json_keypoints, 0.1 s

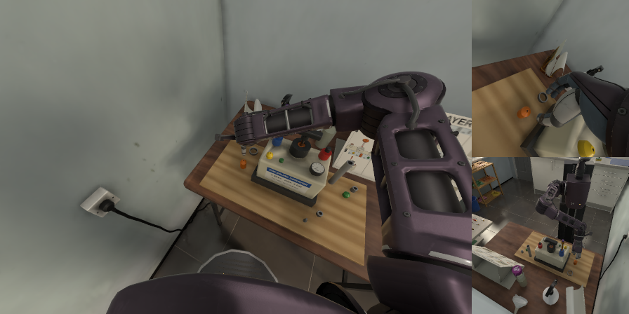R 508 22 147, -1 0 -100, 100 -6 -1, 41, tips 13 12 104, 20 66 105, 5 66 105, -8 34 55, -18 32 50. Base. Camera 125 8 602, 59 8 -80, 12 -99 0
{"arm": {"points": [508.8, 22.0, 267.4, 477.8, 24.2, 147.6, 538.6, 20.5, 147.2], "thumb": [12.9, 12.4, 104.1], "index": [19.8, 65.8, 105.4], "middle": [5.5, 66.1, 104.9], "ring": [-8.0, 33.9, 55.1], "little": [-17.8, 32.4, 49.7]}, "base": [0.0, 0.0, 0.000]}

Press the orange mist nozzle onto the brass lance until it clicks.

{"arm": {"points": [509.9, 24.9, 225.9, 479.1, 28.1, 106.1, 539.3, 20.5, 105.8], "thumb": [12.9, 13.0, 104.2], "index": [19.8, 66.0, 105.4], "ring": [-8.1, 34.3, 55.1], "little": [-17.6, 32.4, 49.8]}, "base": [0.0, 0.1, 0.000]}
